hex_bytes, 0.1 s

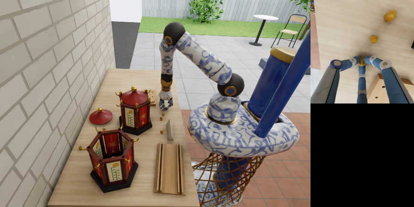R 97 746 954, 1 100 1, -96 1 27, 12, tips 0 -15 146, 12 6 147, -12 6 147. Base. Camera 765, 3 60 80, 100 -4 0

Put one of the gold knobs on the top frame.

8008007E2800800800FFF800800800800800800800800800800800800
